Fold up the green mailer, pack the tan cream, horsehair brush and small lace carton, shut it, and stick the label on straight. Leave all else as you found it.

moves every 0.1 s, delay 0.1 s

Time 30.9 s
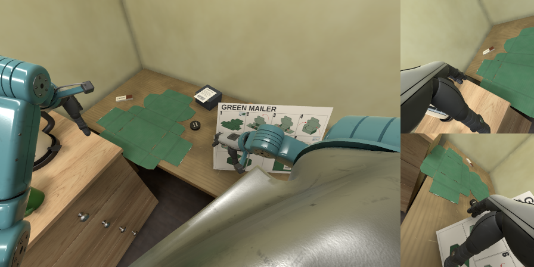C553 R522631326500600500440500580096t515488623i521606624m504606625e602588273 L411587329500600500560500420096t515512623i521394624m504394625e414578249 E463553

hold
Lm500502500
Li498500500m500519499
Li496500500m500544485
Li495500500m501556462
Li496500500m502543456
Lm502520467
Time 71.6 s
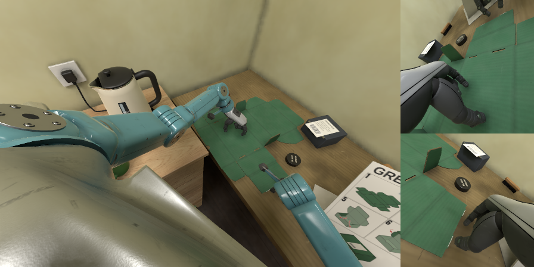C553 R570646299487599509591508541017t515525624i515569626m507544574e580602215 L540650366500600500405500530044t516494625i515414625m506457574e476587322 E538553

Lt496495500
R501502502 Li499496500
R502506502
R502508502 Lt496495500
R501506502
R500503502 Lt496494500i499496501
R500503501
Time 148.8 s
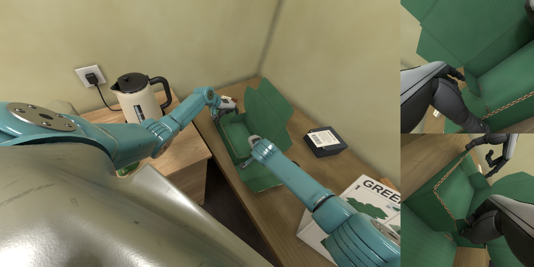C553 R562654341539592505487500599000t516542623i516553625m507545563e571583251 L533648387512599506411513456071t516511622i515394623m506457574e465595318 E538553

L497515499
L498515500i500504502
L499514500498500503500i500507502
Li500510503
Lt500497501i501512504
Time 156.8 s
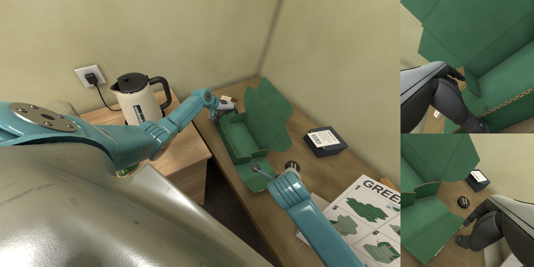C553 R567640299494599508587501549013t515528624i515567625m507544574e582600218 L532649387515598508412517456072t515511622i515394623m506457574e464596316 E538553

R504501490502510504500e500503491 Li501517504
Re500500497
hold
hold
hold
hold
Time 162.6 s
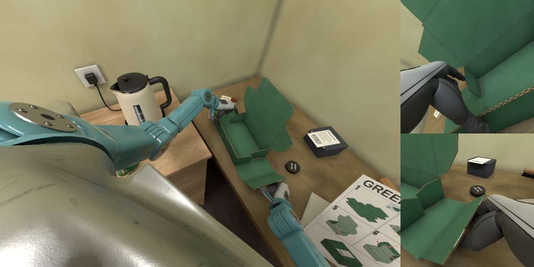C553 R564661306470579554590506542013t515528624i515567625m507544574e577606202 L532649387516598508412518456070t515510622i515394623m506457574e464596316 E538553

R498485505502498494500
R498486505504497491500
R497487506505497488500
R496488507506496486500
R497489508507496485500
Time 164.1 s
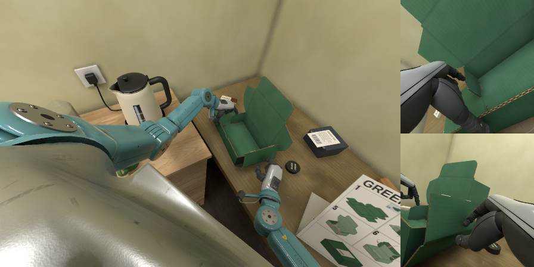C553 R559643321498565576560440553012t515528624i516566625m507544574e574606209 L532649387515598508412517456072t516511622i516394623m506457574e464596316 E538553

R496499522498488495500
R496501522495489497500
R496505519493489495500
R497508515493489493500 Li501516504
R498508510494487491500e514487515 Lt500497501
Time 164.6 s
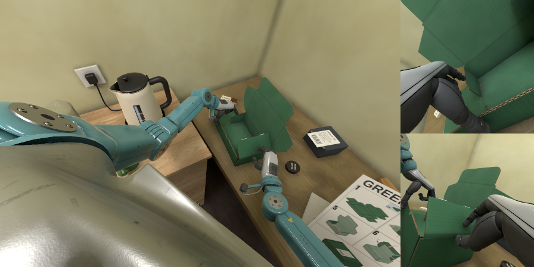C553 R557642331490569571542438566012t515528624i515566625m507544574e578603217 L532649387515598508412517456071t516511623i517394624m506457574e464596316 E538553

R499506507494485490500 Li500516504
R500505506494484490500i499500500
R500504505494484490500 Lt500497500
R501505505493484490500
R501505505493484490500i500499500
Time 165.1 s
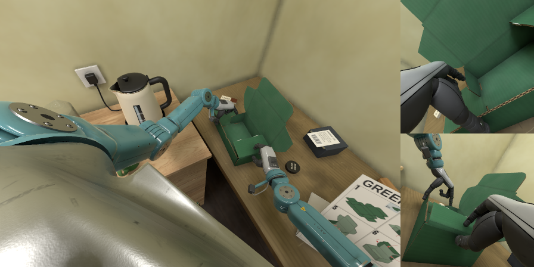C553 R556644334486578561511440579014t515526624i515567625m507544574e586595224 L532649387515599508412517456071t515511623i516394624m506457574e464596317 E538553

R500504505494484490500
R499505505494485491500t500502500
R498507505498487494500i501498500
R499511504501491496500
R500517501504495499500i501497500
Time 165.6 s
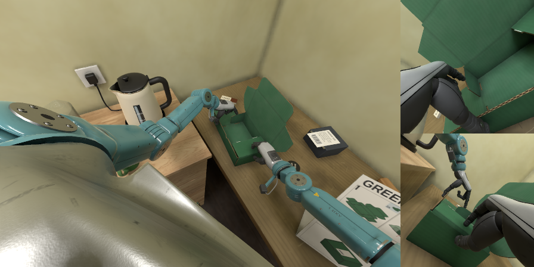C553 R555645335485585551480447582015t516526625i515568626m507544574e591587231 L532649387515598508412517456070t515510622i516394624m506457574e464596316 E538553

R501521499505498500500t499503500
R501521497503500501500
Rt499503500i500495499
Ri501493499 Li500517504
Ri501493498
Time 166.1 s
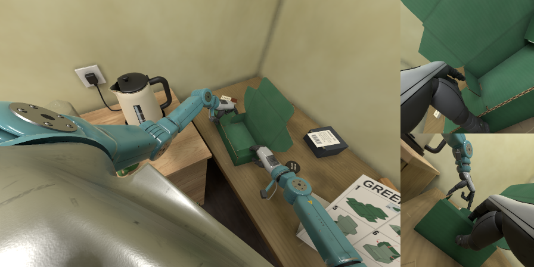C553 R556651335482581555476442578014t515528625i515570626m507544574e577600224 L532649387515598508412517456070t515510622i516394623m506457574e464596316 E538553

Ri501492498
hold
Rt501501499i501492498
Ri501492498m499499501 Li501517504
Ri501491498
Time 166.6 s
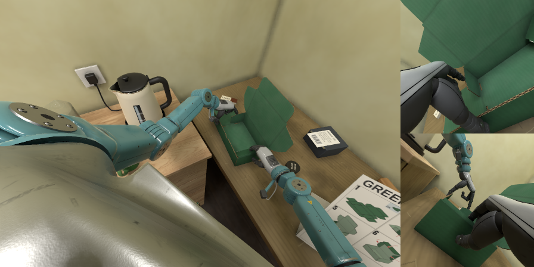C553 R555651335482581555476442578013t515528625i515568626m507544574e577600225 L532649387515598508412517456070t515510622i515393623m506457574e464596316 E538553

hold
Rt501500500i501494499
Rt501503500m501500500
Rt500507498i501492498m501500497
Rt500509498i501490498
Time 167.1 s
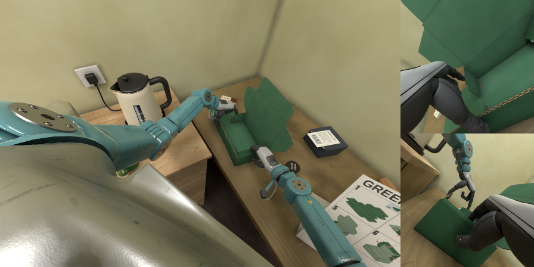C553 R556651335483581555476442578013t515527624i515568626m506543574e577600225 L532649387515598508412517456070t515510622i515393623m506457574e464596316 E538553

Rt500508498i501491498m500500497
R501504500t501506499m500500497 Li502517504
Rt501504499i501494498m500500497
Rt501502500i501495499m500500497
Rt500501500i500497499m500500497
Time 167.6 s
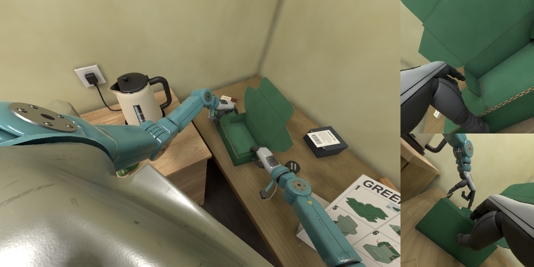C553 R556652335483582555476442578009t515530624i515566625m507544569e577600224 L532649387515598508412517456070t515510622i515393623m506457574e464596316 E538553

Ri500495499m500500497
Ri500495499m500501498
Ri501495499
Ri501496499
Rm500500501 Li501517504
hold
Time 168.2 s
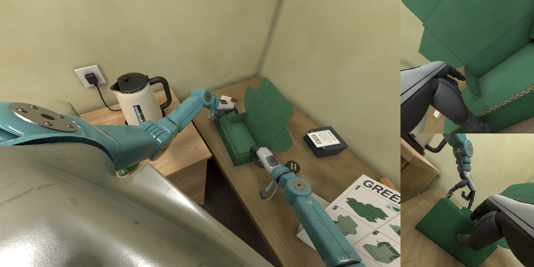C553 R556651335483582555476442578011t515530624i515567625m507544566e577600224 L532649387516598508412518456070t515510622i516393623m506457574e464596316 E538553

Ri501495499
Rt501503500i501493499
Rt501506499i501490498m500500499
Rt502511497i502485496m500500498
R501504500t501512496
R501505500t501513496i502485496m500501498
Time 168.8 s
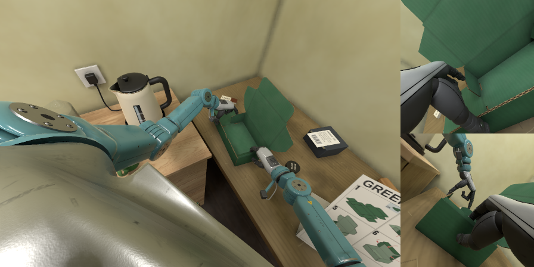C553 R556652335483582555476442578008t515531624i515565625m507544565e577600224 L532649387516598508412518456070t515510622i516393623m506457574e464596316 E538553

R501505500i502488497
R501507500 Li500517504
R500508500498501500500i502488496m500500499
R499509501494500499500
R497509503491500498500
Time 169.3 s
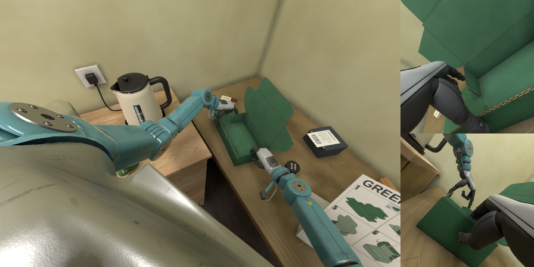C553 R556652335483582555476442578005t515534623i516562625m507545564e576601224 L532649387515598508412517456070t515510622i515393623m506457574e464596317 E538553

R496510503490500497500 Lt501498500
R495511502489499497500
R497513502487499497500 Lt502498501
R498514501485500497500 Li502517504
R498514501484500496500t501511497i501493498 Lt503497501
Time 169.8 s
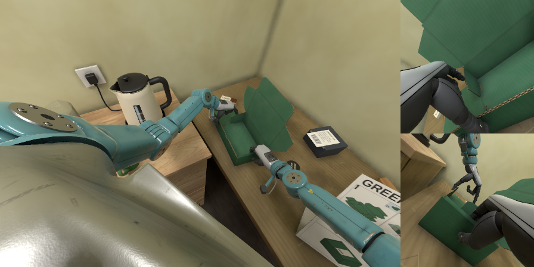C553 R556653335487590542473456586002t515534623i516557623m507546561e590583238 L532649387515598508412517456071t515510622i515393623m506457574e464596317 E538553

R498515502481500495500i501493498 Lt503497501
R498516502480500495500
R499518502479500495500t501510497i501492498
R500517501483500497500 Li500500501
R500516500490500499500 Li499488498
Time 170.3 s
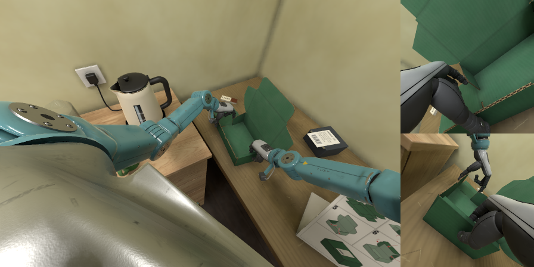C553 R556653335497599514471486595000t516535623i517555623m507545558e583558259 L531652386512599506411514456063t517510623i516408627m506457574e465596317 E538553

Rt500511497 Lt500498500i499487497
Lt499499500
Li500496499
Li500497499
Rt500509497i501496498 Lt499499500
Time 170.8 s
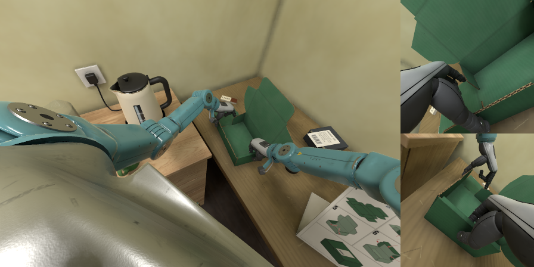C553 R556653335499600506471493596000t516535623i517554623m507545558e578555263 L531652386511599506411512456067t517508623i516397625m506457574e465596317 E538553

R500517498t500507498i501498499 Lt499499500
Rt500506499i500499500 Lt499499500
R500518497t500506499i500501501 Lt499499500
Rt499506499 Lt499500500
R500518496t500506498i500501500
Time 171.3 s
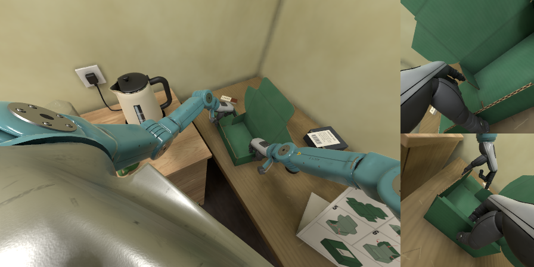C553 R556654336499600507471493596002t516533624i517555623m507545558e578556263 L531652386511599506411512456068t516508623i515394624m506457574e465596317 E538553

R500517496t500506499
Ri499501500 Lt499499500
R501501502500500500500t499505499
Rm499500505
R501503502t499506498i500499500
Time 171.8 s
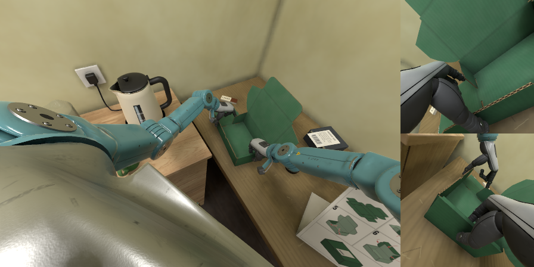C553 R556654335500600506471494596002t516533624i516556624m507545560e577555263 L531652386511599506411512456068t515508623i515394624m506457574e465596317 E538553

Ri500498500m500500503 Lt500503501
Rt500506499 Lt500504501
Rt500505499 Lt500504500
Ri500497499
Rt500506499 L500501500
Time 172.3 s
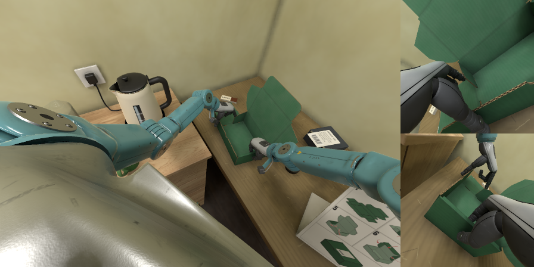C553 R556654336500600507471493596001t515535624i516557624m507545562e577555262 L531652386511599505411512456072t515513623i515394624m506457574e464596316 E538553

hold
hold
hold
R499502499t501508497i501494498m500499503 L499495501t501497501i500504501
Rt501516494i502487495 L497487502i500509502
